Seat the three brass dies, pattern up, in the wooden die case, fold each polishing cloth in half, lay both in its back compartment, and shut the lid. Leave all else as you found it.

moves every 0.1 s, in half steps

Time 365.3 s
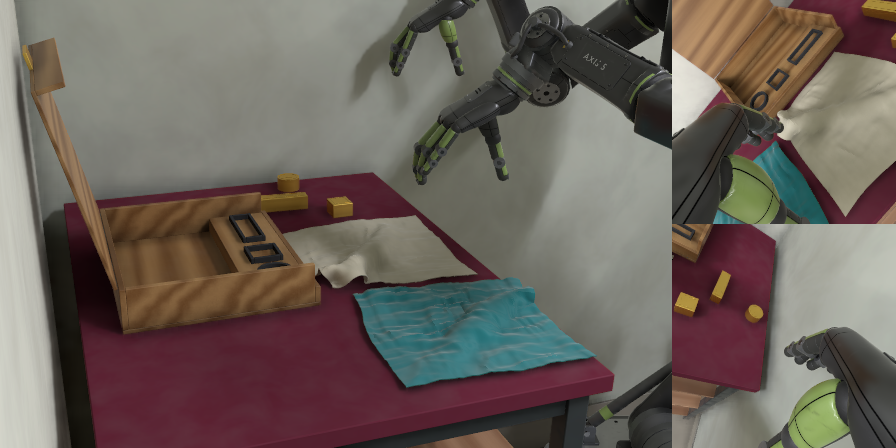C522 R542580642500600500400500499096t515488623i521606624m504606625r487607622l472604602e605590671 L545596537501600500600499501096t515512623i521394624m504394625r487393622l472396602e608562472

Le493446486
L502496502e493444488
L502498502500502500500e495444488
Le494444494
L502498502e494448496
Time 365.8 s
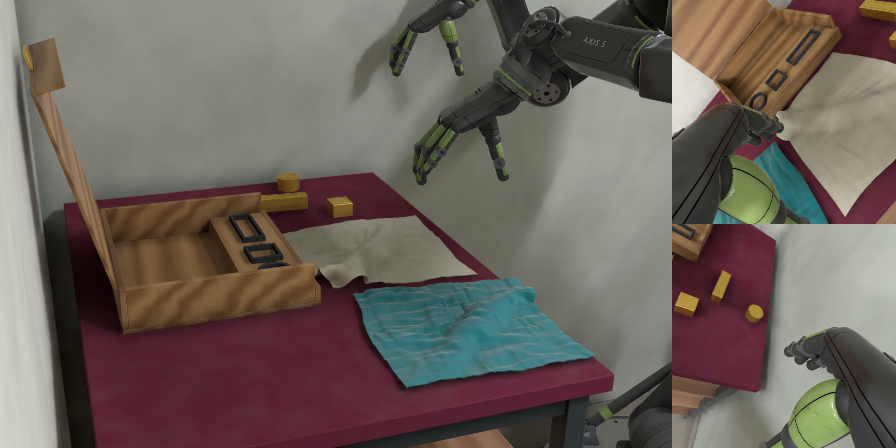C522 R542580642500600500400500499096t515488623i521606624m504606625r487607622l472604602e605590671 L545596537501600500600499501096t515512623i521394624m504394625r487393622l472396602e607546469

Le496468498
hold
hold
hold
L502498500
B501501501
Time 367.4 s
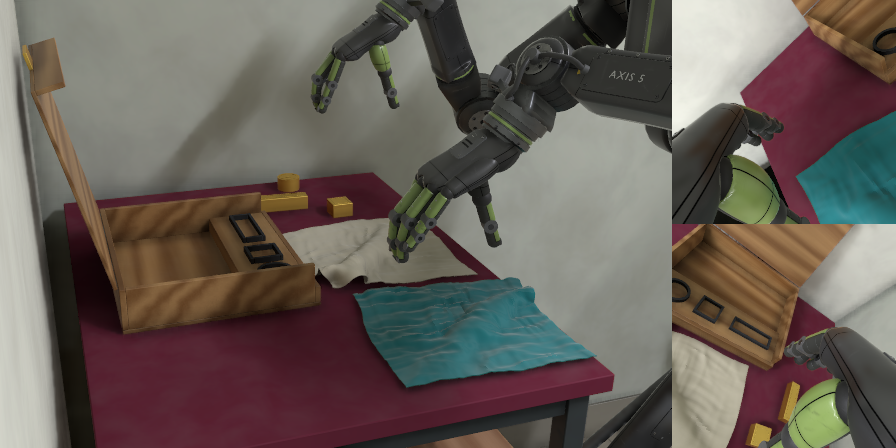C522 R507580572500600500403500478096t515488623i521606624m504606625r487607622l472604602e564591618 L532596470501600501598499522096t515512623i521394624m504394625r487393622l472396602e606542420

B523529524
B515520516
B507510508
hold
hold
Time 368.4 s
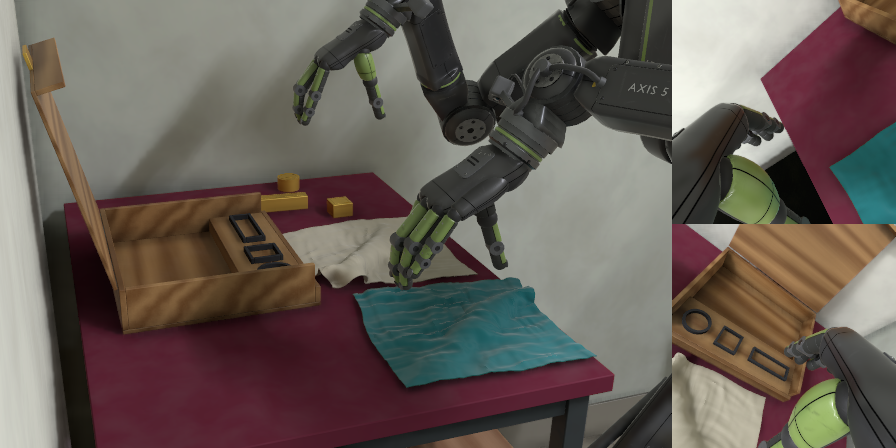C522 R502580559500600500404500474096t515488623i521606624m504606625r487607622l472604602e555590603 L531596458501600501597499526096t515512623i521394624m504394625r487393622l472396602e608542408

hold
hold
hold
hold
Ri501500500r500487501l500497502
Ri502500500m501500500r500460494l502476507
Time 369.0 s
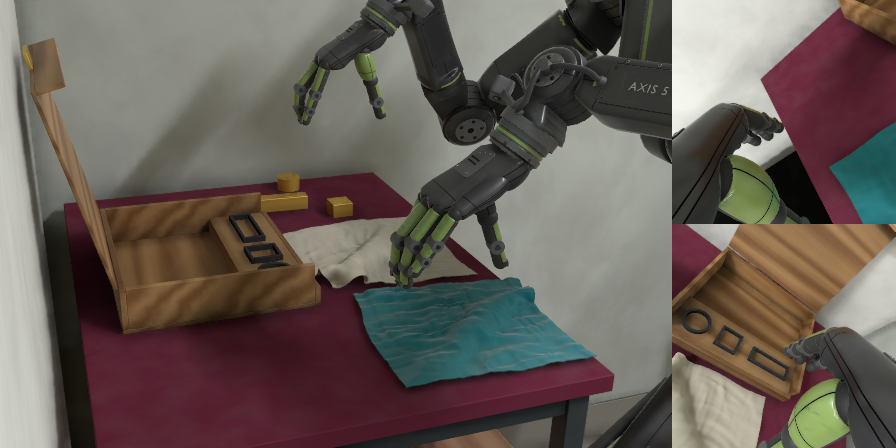C522 R502580559500600500404500474096t515488623i522605624m504606625r487599622l472602603e555591603 L531596458501600501597499526096t515512623i521394624m504394625r487393622l472396602e608542408

Rm502500500r502439468l506444494
Ri502500500m502500500r503449451l507439465
Rr502475452l504461454
Rr501495473l502490464
Rl500500488
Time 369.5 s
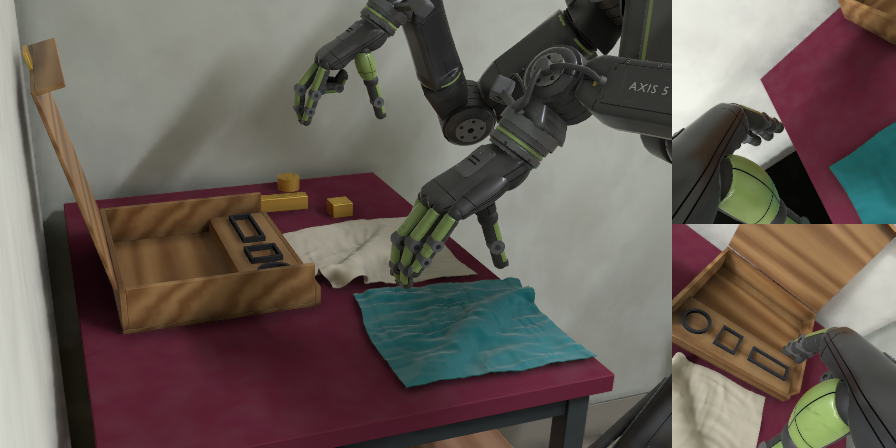C522 R502580559500600500404500474096t515488623i524605624m506606625r490540567l478538563e555591603 L532596458501600501597499526096t515512623i521394624m504394625r487393622l472396602e608542408

Rt500502501i500497501m500498500l501501494
R500500504500504500500t500512501i500485501m500488500 L507496510500504500500
R497502508500510500500e501496512 L516496523500508500500
R493508517500518500500t500513501i500489500m500488500e502492524 L529492544500514500500
R488514527500528500500t500512500i500490500m500488500e504496524 L543490565500522500500
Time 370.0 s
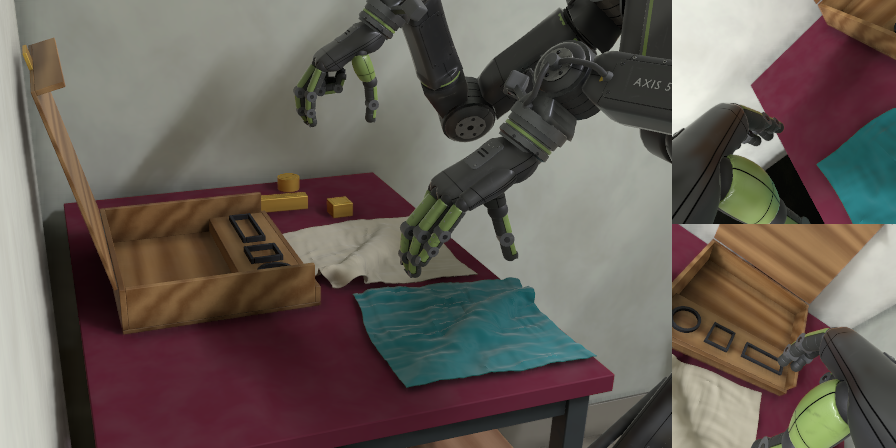C522 R501581562500600500401500484075t515502625i524590626m506593625r490540566l479539559e555590605 L536595465501600501598499518096t515512623i521394624m504394625r487393622l472396602e608542408

R485518533500534500500t500513500i500489500m500488500 L550488576500526502500
R482516531500536500500t500511500i500489500m500488500 L550488578500526500500
R482516531500538500500t500511500i500490500m500488500 L541490563500522500500
R482518531500538500500t500509500i500495500m500495500 L527492542500516500500
R482518531500536502500t500502500i500496500m500495500 L516496523
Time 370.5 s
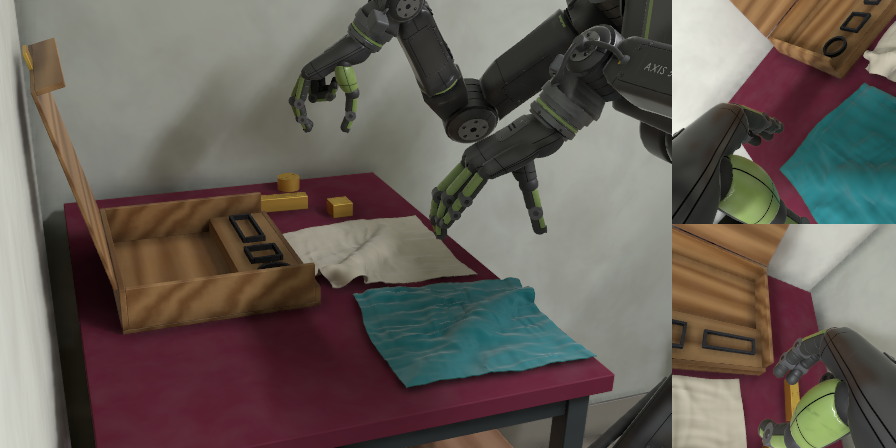C522 R495587570500600499402500519043t515518625i524575626m506577625r490540566l479539559e557591607 L546593481500600500600500499096t515512623i521394624m504394625r487393622l472396602e603542410

R482518531502536502500t500502500m500497500
R484518531502536500500t500503499i500496499m500497499 L504498502
R484518531500538500500t500501500i500499500m500499500e493484519
R482518531500538500500t500501500e487466543 L502498500500502500500
R483516535500536500500e484458547
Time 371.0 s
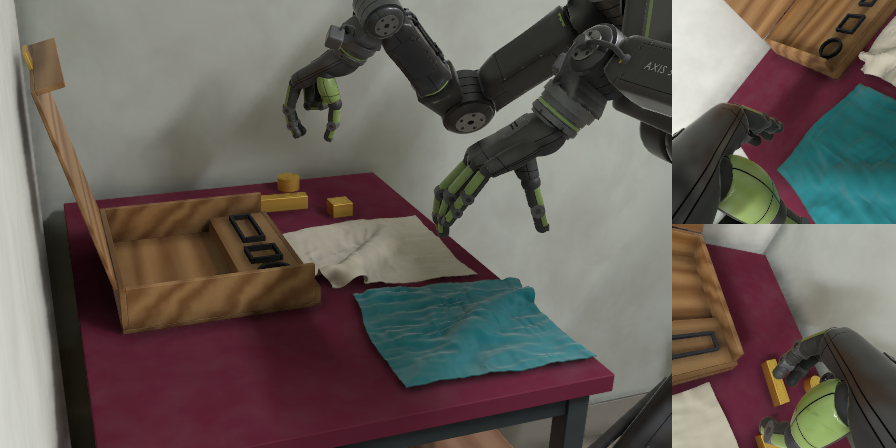C522 R490592579500600500414500551039t515520624i524573626m506574625r490540566l479539559e556588611 L547593481501600500600499498096t515512623i521394624m504394625r487393622l472396602e603542410

R483516533500536500500e483456541
R482516531500538500500e483456533
R483516533500538500500e484458525
R485518533500536500500e485462519
R485518533500538502500e485464513
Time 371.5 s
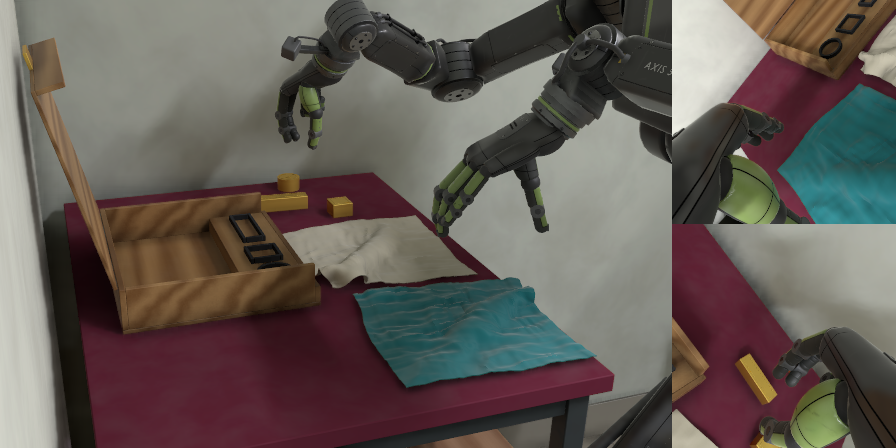C522 R485598588500600500437500578039t515520624i524573626m506574625r490540566l479539559e552577620 L546593481501600500600499498096t515512623i521394624m504394625r487393622l472396602e603542410

R482516531500538502500e484468505
R482516531500536500500e482472497
R482518531500536500500e484476495
R484524531500534500500e487488489
R484534531500528500500e493500486
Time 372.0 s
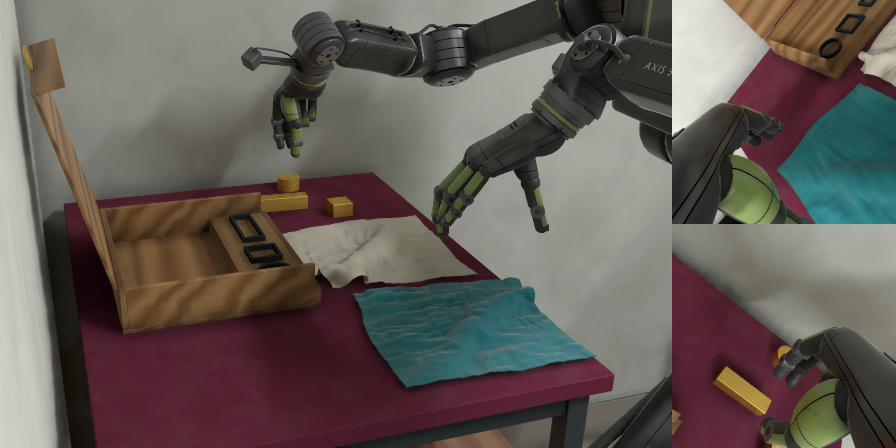C522 R480603596500600500464500593039t515520624i524573626m506574625r490540566l479539559e548570620 L546593481501600500600499498096t515512623i521394624m504394625r487393622l472396602e603542410

R484552529500518500500
R484570529500510500500
R488564523
R493546517
R499522508
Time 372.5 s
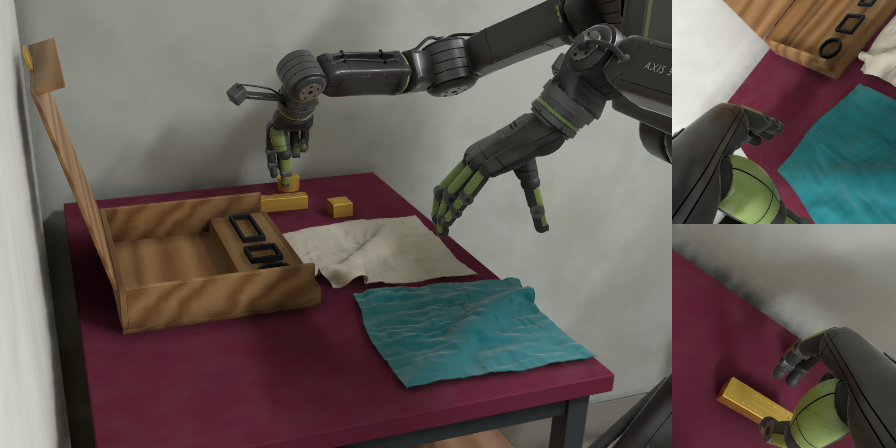C522 R476620603501600499473501596039t515520624i524573626m506574625r490540566l479539559e549574617 L546593481501600500600499498096t515512623i521394624m504394625r487393622l472396602e603542410

R502506502
hold
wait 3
R502494500 L502496500
L504496500
hold
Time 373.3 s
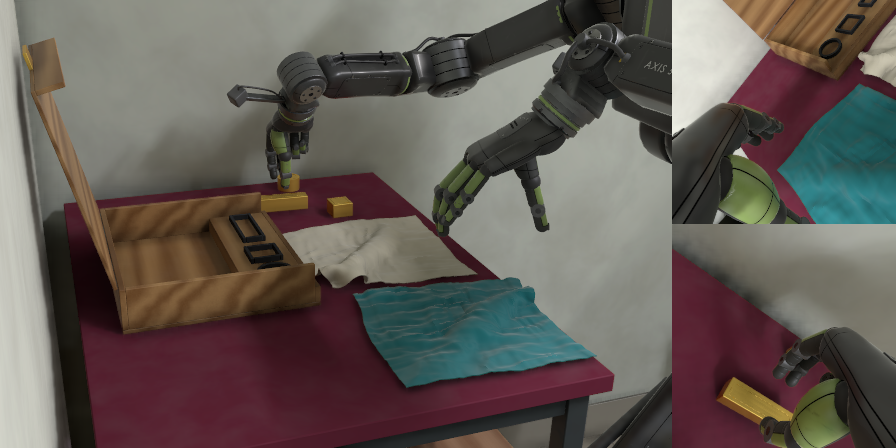C522 R476620603500600500473501596039t515520624i524573626m506574625r490540566l479539559e549574618 L547593481501600500600499498096t515512623i521394624m504394625r487393622l472396602e603542410

hold
R504510498500500502500
R504524496t500501500i500498500
R504530496t500506499i500496499m500497499r500500499
R504528498t500501500i500499500m500499500r500501500
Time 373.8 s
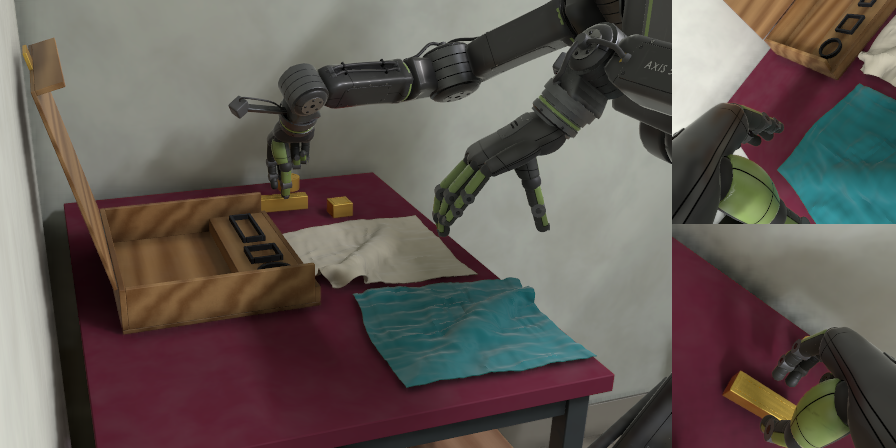C522 R476625603500600500473500596034t515523624i524571625m506573625r490540566l479539559e550576617 L547593481501600500600499498096t515512623i521394624m504394625r487393622l472396602e603542410

R502524500t500507499i500497499m500496499r500500499
R502518500t500503500i500496500m500496500r500500501
R502512500m500496500
R502506500t500502501i500496501m500496501
Rt500502500i500496500m500496500
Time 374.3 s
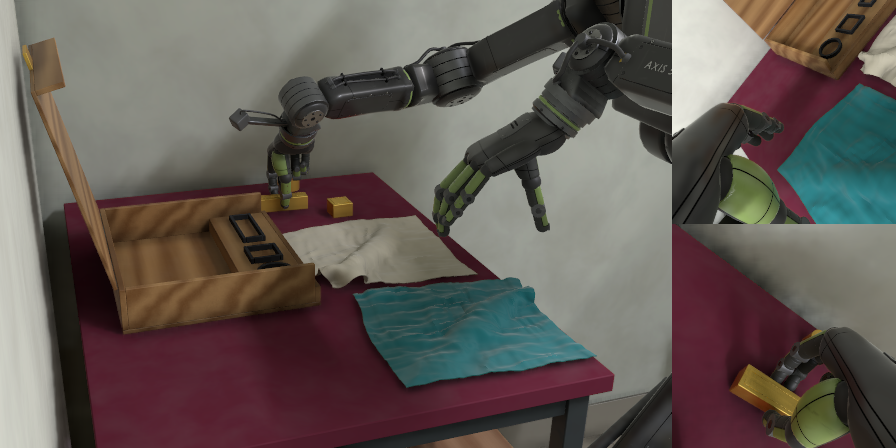C522 R476629603500600500473500596026t515526624i524566625m506568625r490540566l479539559e551578616 L547593481501600500600499498096t515512623i521394624m504394625r487393622l472396602e603542410

Rt500503500i500495500m500495500
Rt500505500i500494500m500495500
Rt500499500i500499500m500495500
Rt500505499i499497499m500498499r500500499
R502496500t501516495i498492497m500494497r500500497l500501498
R502492498t502527491i498487496m500490495l501500497
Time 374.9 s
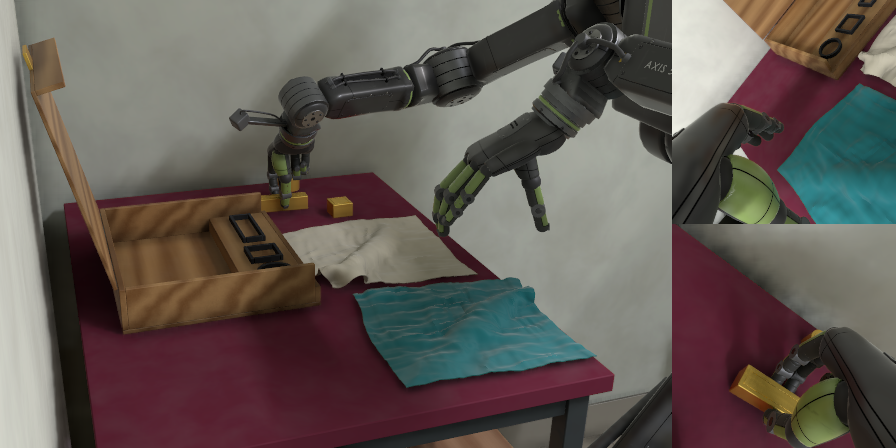C522 R476629603500600500473500596019t515528624i523563625m506563625r490540565l479539558e551578616 L547593481501600500600499498096t515512623i521394624m504394625r487393622l472396602e603542410

R502480498t503528490i498486495m500488495r500500497l501500497
R502462496500496502500t503528490i498485495m499487495r500500497l501500498
R499440490500488502500i498484494m499487494r500500497l500500498
R499426482500480500500r500500497l500500498e489470515
R494424472500472500500r500500497l500500498
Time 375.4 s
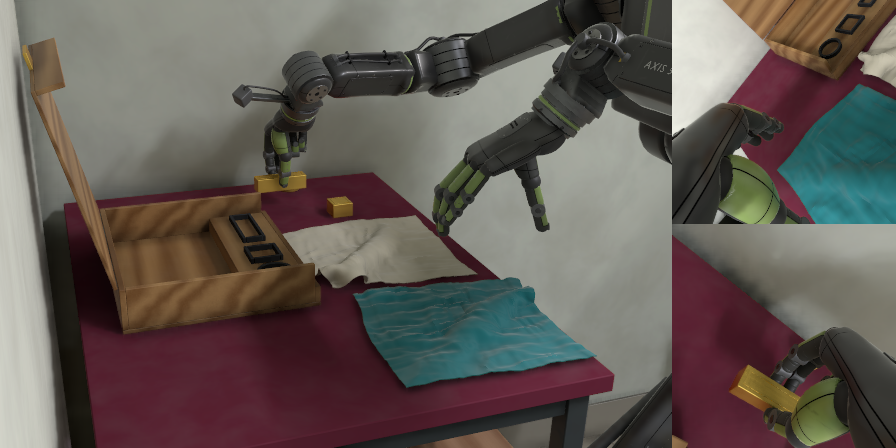C522 R475617600500600500462500593018t515529624i525562625m506563625r490540560l479539554e550574618 L547593482501600500600499498096t515512623i521394624m504394625r487393622l472396602e603542410

R493436466500466500500
R493454464500464500500t503528489i497485495r500501497l500501498
R493468464500462500500
R493478466500464500500
R493482466500464502500
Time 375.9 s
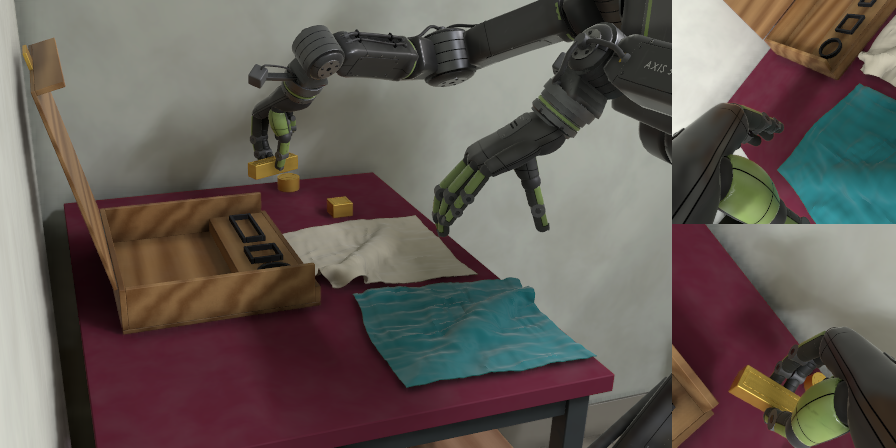C522 R473608591500600500436500577018t515529624i525562626m506563625r490541557l479540552e549570621 L547593481501600500600499498096t515512623i521394624m504394625r487393622l472396602e603542410

R493486466500464502500r499501499l500501499
R495490464500464500500
R493494464500464500500
R493494464498462500500r500502499l500501499
R493494466498464500500
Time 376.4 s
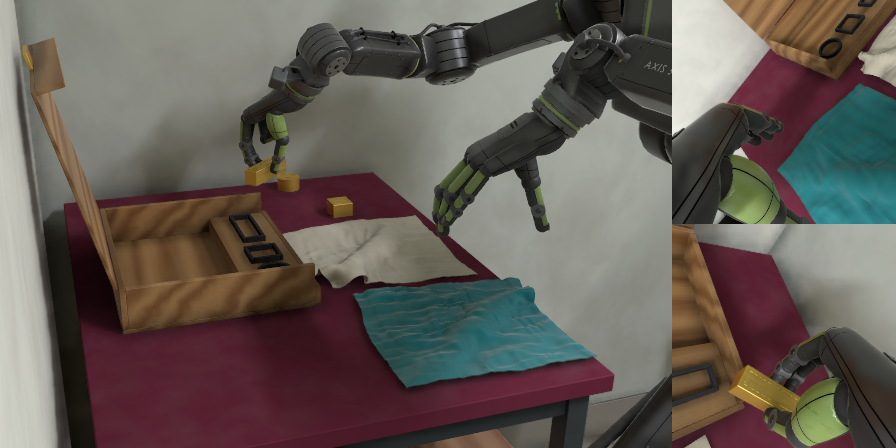C522 R470607581500600500412500547018t515529624i525562626m506563625r490542556l478542551e549570621 L547593481501600500600499498096t515512623i521394624m504394625r487393622l472396602e603542410

R493494466500464502500e498492502
R495494466500464502500
R493494466500464500500
R493498466500464500500
R493498464498464500500
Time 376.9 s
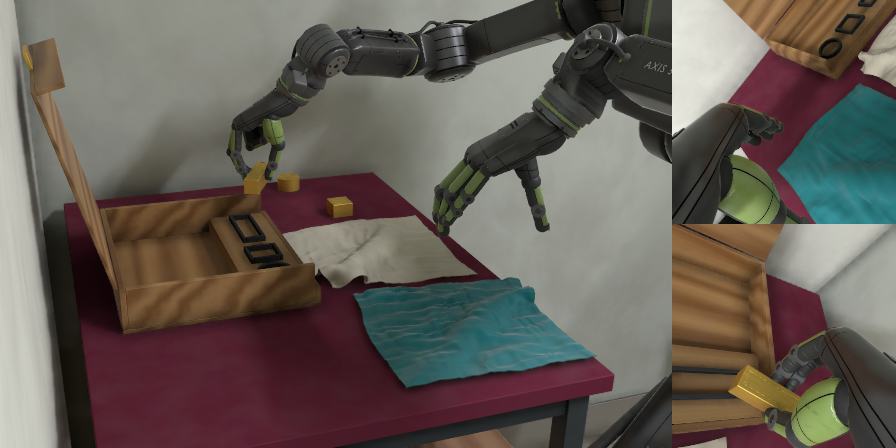C522 R468607573500600500402500518018t515529624i525562626m506563625r490543556l478542551e548569621 L547593481501600500600499498096t515512623i521394624m504394625r487393622l472396602e603542410

R495500464498464500500
R495502466500464502500
R495508466500464502500
R493512466500464500500
R494522470500468500500
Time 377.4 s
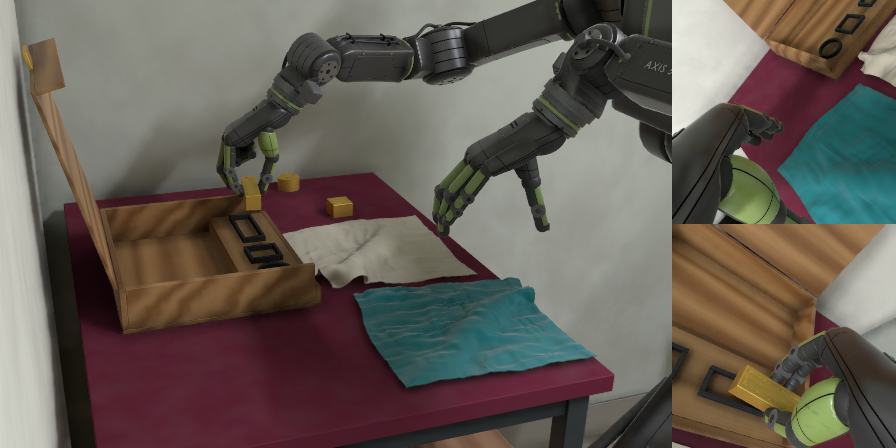C522 R465611563500600500402500480018t515530624i525562626m506563625r490543556l478542551e547569619 L547593481501600500600499498096t515512623i521394624m504394625r487393622l472396602e603542410

R496530474500472500500
R499530482498480500500 L502498500
R499520490498488502500
R502508494500494502500
hold
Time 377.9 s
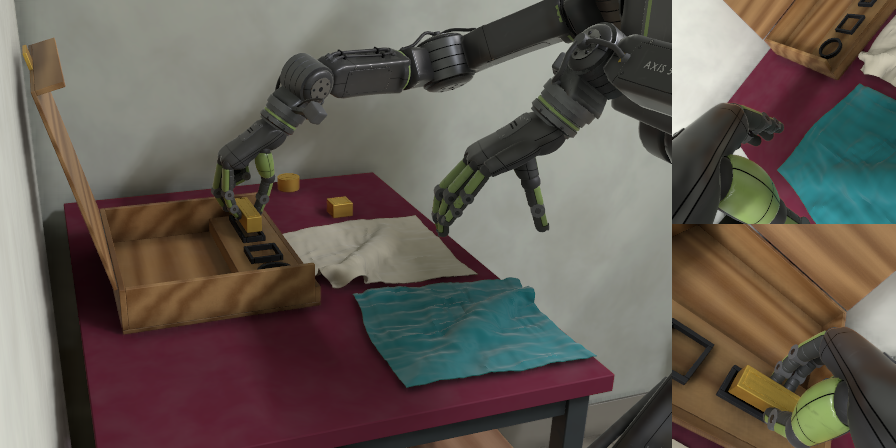C522 R465618559499600500406499467018t515529624i525562626m506563625r490543556l478542551e547572616 L547593481501600500600499498096t515512623i521394624m504394625r487393622l472396602e603542410

hold
hold
R502496500498502500500
R500500500496504498500t504528489
R500502500
R502500498
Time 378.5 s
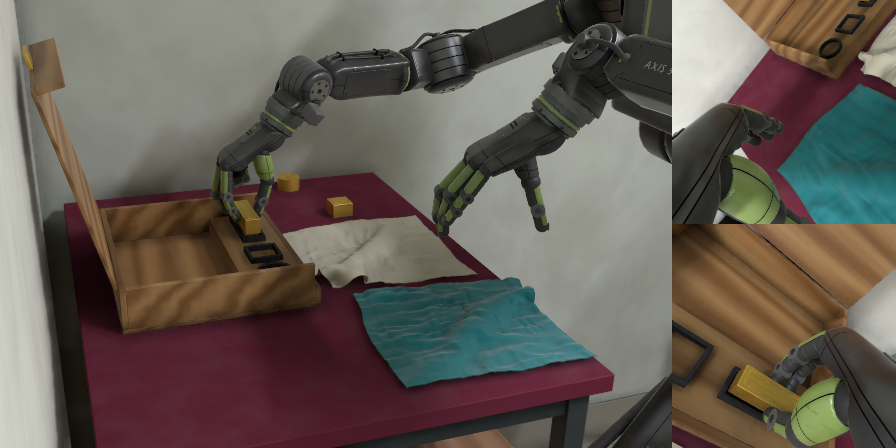C522 R464619559500600498405499469018t516530624i525562626m506563625r490543556l478542551e547572616 L547593481501600500600499498096t515512623i521394624m504394625r487393622l472396602e603542410

R504502500
R504504500
R502504500
R502504500
hold
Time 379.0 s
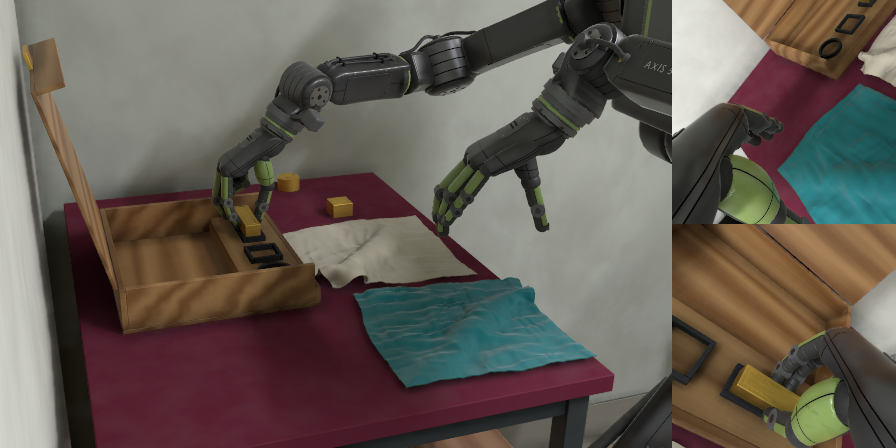C522 R464621559500600498405499469018t516530624i525562626m506563625r490543556l478542551e548573615 L547593481501600500600499498096t515512623i521394624m504394625r487393622l472396602e603542410

hold
hold
R502496500t502515496i498492498m500493498
Rt500499500i500499500m500499500
Rt500498500i500502500m500502500
Rt500496500i500504500m500504500
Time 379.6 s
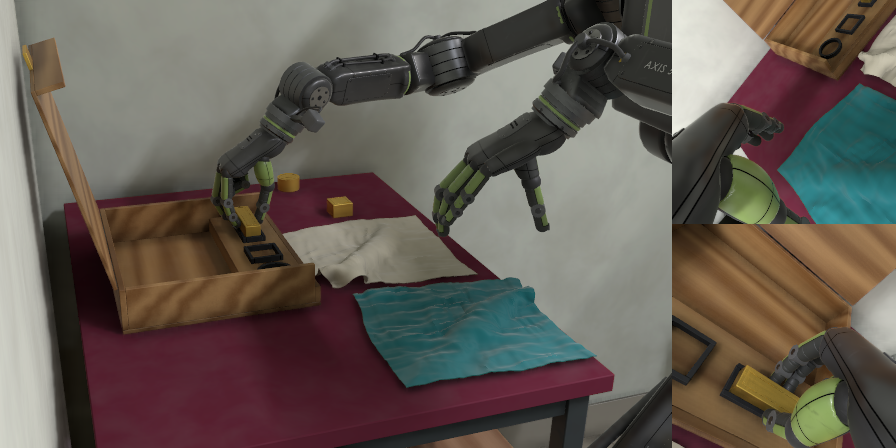C522 R464621559500600498405499469022t516527625i525563626m506564626r490543556l478542551e548573615 L547593481501600500600499498096t515512623i521394624m504394625r487393622l472396602e603542410

Rt500493499i500510499m500509499r500499502l500499501
Rm500507500r500497504l501497503
R504500500t499497500i500505500r500499505l500499504
Ri499501500r500499503l501499503
R502494500i499499500r500501504l501499506
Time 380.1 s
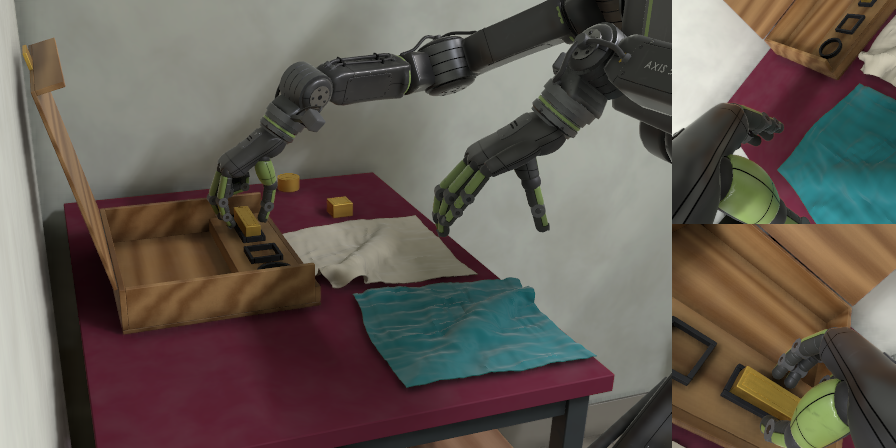C522 R464621559500600498405499469036t515521624i524573626m506571625r490541560l478540554e548573615 L547593481501600500600499498096t515512623i521394624m504394625r487393622l472396602e603542410

R502486500t500501500
R508474505r500501503e497486512
R517462517r500500502
R533456534t500492500i500508500m500509500
R550458552500498500500r500499501
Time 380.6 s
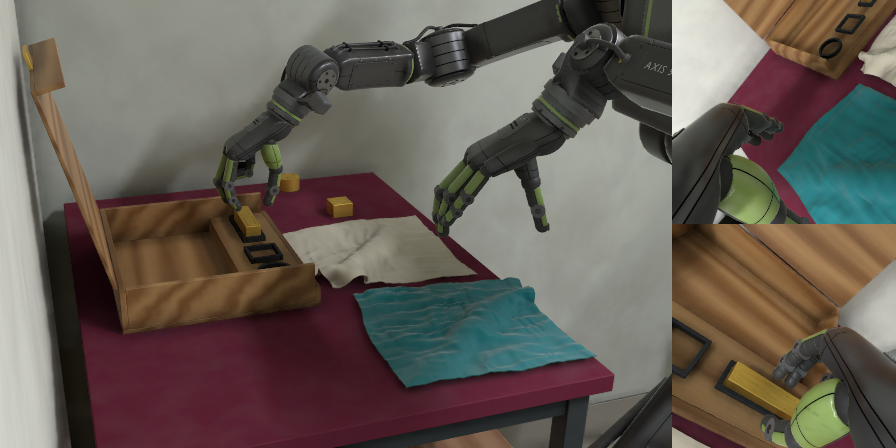C522 R467615561500600498405499469035t515522624i524572625m506572625r490542564l479539559e549570622 L547593481501600500600499498096t515512623i521394624m504394625r487393622l472396602e603542410

R563466565m500507500r500499501
R570476573500498500500
R574486575r500499501
R576496576502498498500
R574506575502496498500
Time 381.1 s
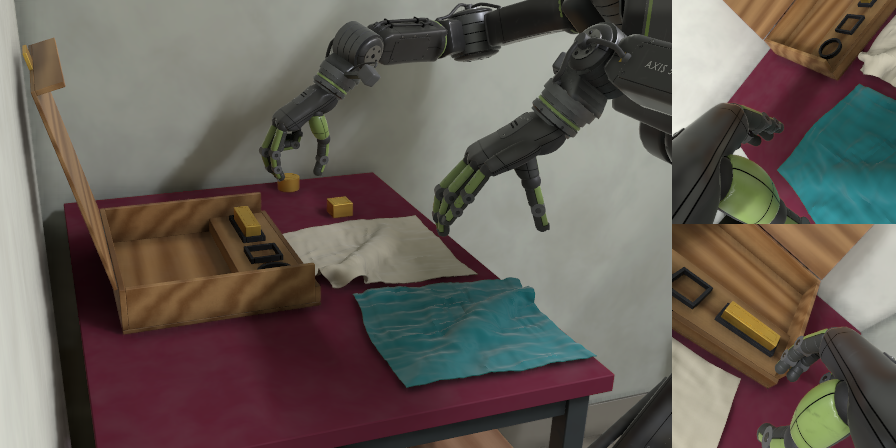C522 R486609582499600499406499467051t515514624i524580625m507580625r490540566l479539559e565563644 L547593482501600500600499498096t515512623i521394624m504394625r487393622l472396602e603542410

R570516571
R559526560
R546538547
R532540530
R519532517
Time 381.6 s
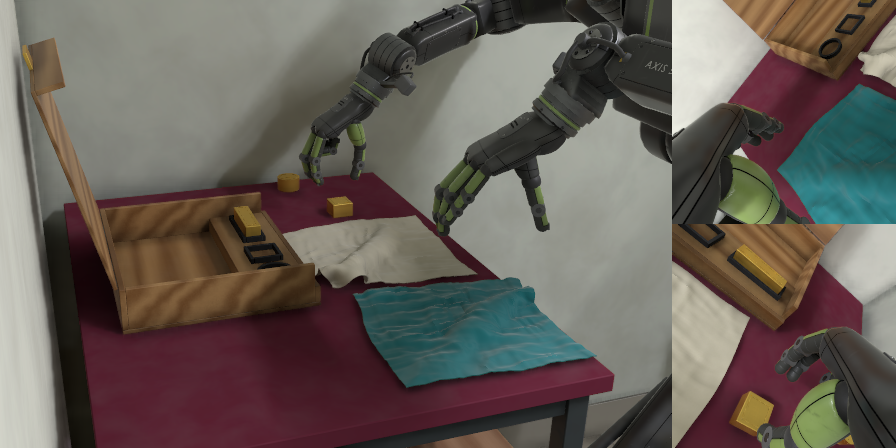C522 R500617597500600499406500466051t515514624i524580625m507580625r490540566l479539559e579553656 L547593482501600500600499498096t515512623i521394624m504394625r487393622l472396602e603542410

R509518507500498500500
R504506502
hold
hold
R502510498
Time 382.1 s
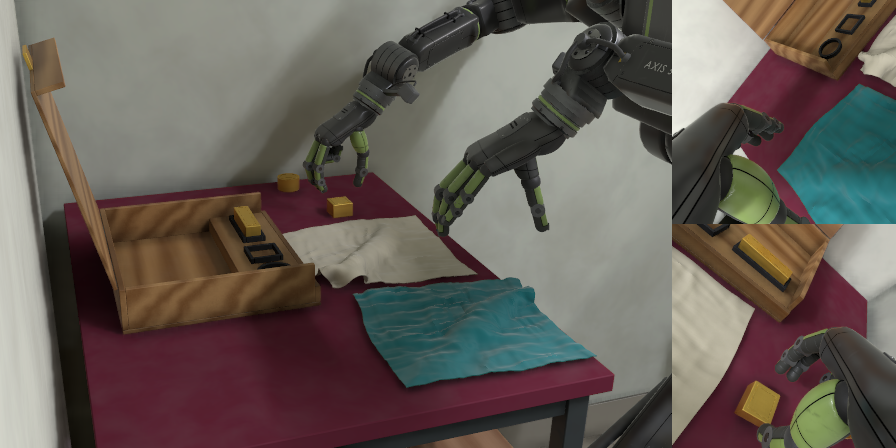C522 R501620598500600499406500465051t515514624i524580625m507580625r490540566l479539559e579553656 L547593482501600500600499498096t515512623i521394624m504394625r487393622l472396602e603542410

R502522496502500500500t500501500m500499500
R502528496t500506500i500497500m500497500r500500499
R502528498t500501500i500499500m500499500r499500500
R504524500t500508499i500496499m500496499r500500499
R502518500t500504500i500495500m500495500r500500501
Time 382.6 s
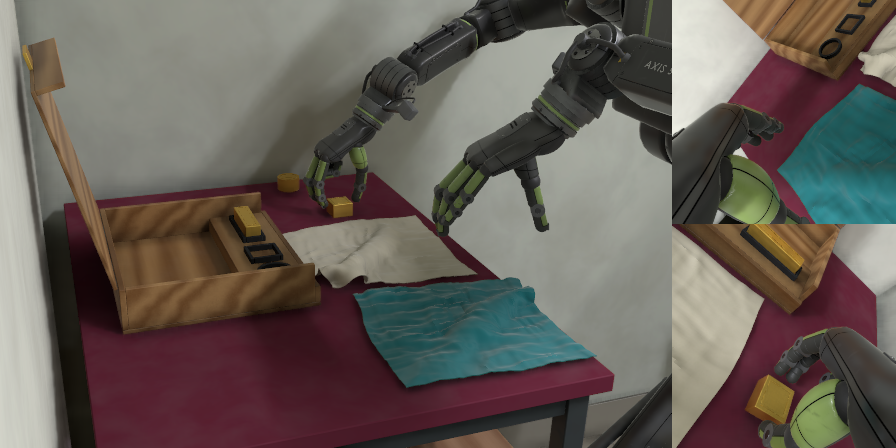C522 R501628597500600500406500465046t515517624i524578625m506578625r490540566l479539559e578556655 L546593482501600500600499498096t515512623i521394624m504394625r487393622l472396602e603542410

R502510498t500504500
R502504498t500503500i500496500m500496500
R502500500t500503500i500495500m500495500
Rt500503500i500495500m500495500
Rt500498500i500499500m500498500
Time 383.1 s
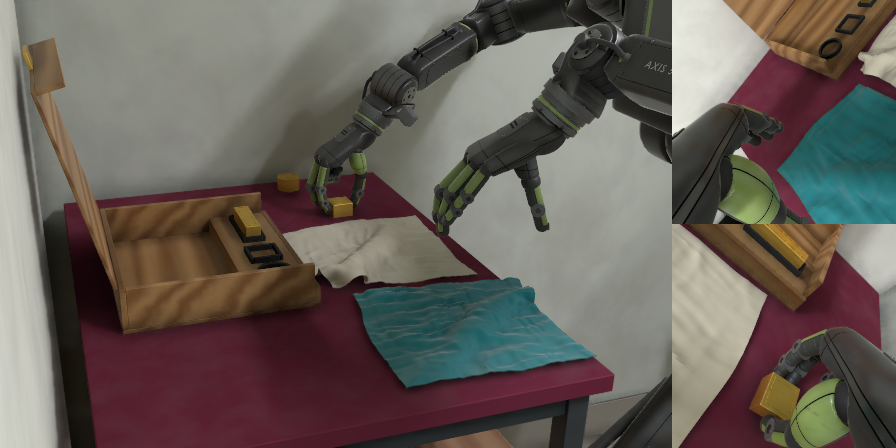C522 R501629597500600500406500465035t515521624i524571626m507571626r490540566l479539559e578557654 L547593482501600500600499498096t515512623i521394624m504394625r487393622l472396602e603542410

Rt500509498i500497499m500496498r500500499
Rt501520495i499492498m499492497r500500497l500500498
Rt502529492i499488497m499488496l501500497
R502492498i498488497m499488496r500500497
R502482498t503527491i498486496m500486495r500500497l501501497
R500466494r500500497
